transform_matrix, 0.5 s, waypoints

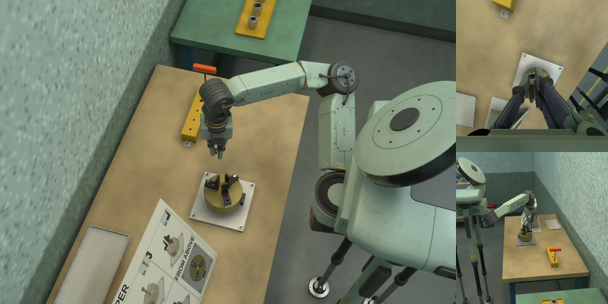R 582 -99 181, 1 -1 -100, -93 -36 -1, 8. Base. Camera 349 616 1351, 14 -52 -84, -96 -29 1
matrix: 0.359 -0.933 0.011 0.582 -0.933 -0.359 -0.008 -0.099 0.012 -0.007 -1.000 0.181; gripper: 0.008
base: 0.000 0.000 0.000

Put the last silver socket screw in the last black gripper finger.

matrix: 0.250 -0.968 0.002 0.532 -0.968 -0.250 0.003 -0.017 -0.003 -0.002 -1.000 0.195; gripper: 0.000
